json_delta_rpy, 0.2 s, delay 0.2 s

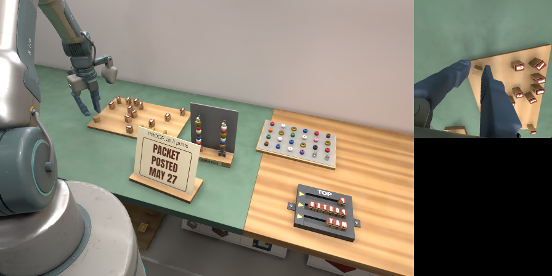R 638 119 58, -1 0 -100, 70 -71 0, 26. Base. Camera -249 -298 686, 76 0 -65, 2 -100 2

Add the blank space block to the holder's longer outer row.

{}
